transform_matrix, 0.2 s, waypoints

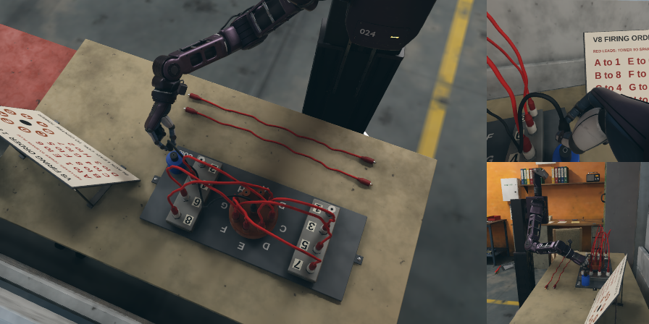R 394 -475 154, 45 50 -74, 75 -67 0, 4, tips 13 28 104, 13 51 105, 5 38 53, -8 35 48, -18 35 43. Base. Camera 854 -160 1178, -40 -10 -91, -22 98 -1
matrix: 0.491 0.746 0.450 0.394 0.554 -0.666 0.499 -0.475 0.672 0.005 -0.740 0.154; gripper: 0.004; thumb: 0.013 0.028 0.104; index: 0.013 0.051 0.105; middle: 0.005 0.038 0.053; ring: -0.008 0.035 0.048; little: -0.018 0.035 0.043
base: 0.000 0.000 0.000

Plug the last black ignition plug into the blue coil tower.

matrix: 0.486 0.746 0.455 0.393 0.543 -0.666 0.512 -0.474 0.685 -0.002 -0.729 0.151; gripper: 0.000; thumb: 0.017 0.052 0.093; index: 0.018 0.027 0.093; middle: 0.005 0.038 0.052; little: -0.018 0.034 0.043
